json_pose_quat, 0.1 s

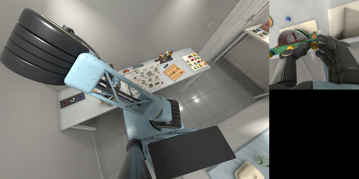R 466 290 187, 0 0 -100, -10 -99 0, 22, tips 0 -22 176, 30 16 177, 0 23 178, -30 16 177. Base. Camera 1 190 983, 44 -10 -89, -22 -97 0
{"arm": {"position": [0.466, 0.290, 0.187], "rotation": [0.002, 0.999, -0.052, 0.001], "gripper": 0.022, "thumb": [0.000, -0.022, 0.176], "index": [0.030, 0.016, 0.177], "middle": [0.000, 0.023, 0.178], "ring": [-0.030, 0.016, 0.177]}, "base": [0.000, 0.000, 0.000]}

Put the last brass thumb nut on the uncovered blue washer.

{"arm": {"position": [0.466, 0.290, 0.186], "rotation": [0.002, 0.999, -0.048, 0.001], "gripper": 0.008, "thumb": [0.000, -0.021, 0.176], "index": [0.030, 0.017, 0.177], "middle": [0.000, 0.022, 0.178]}}
